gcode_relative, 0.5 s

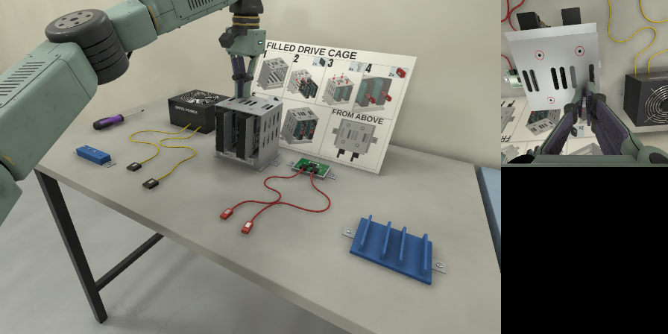R 864 -33 164, 0 0 -100, 20 98 0, 4. Base. Camera 202 -330 368, 80 32 -51, 40 -92 4

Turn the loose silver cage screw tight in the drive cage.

G91 G1 X0.1 Y0.1 Z-0.4 A0.0 B-0.1 C0.5 S19.3
